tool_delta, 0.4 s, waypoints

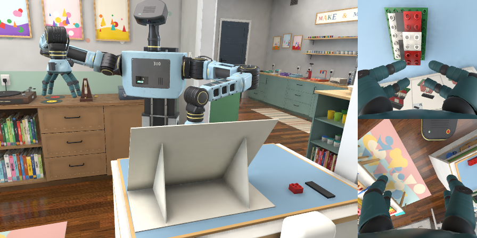R -466 187 993, 0 100 0, 98 0 -17, 112, tips 19 -66 131, 19 66 131, -19 66 131, -19 -66 131. L 65 379 855, 0 100 0, 100 0 5, 36, tips 19 26 111, 19 -26 111, -19 -22 109, -19 21 109. Base. Camera 460, 1 27 96, 100 -3 0

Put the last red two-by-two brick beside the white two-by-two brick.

R500501500 L494657486500500480502t500501500i500499501m500495503r500507503 B500500500
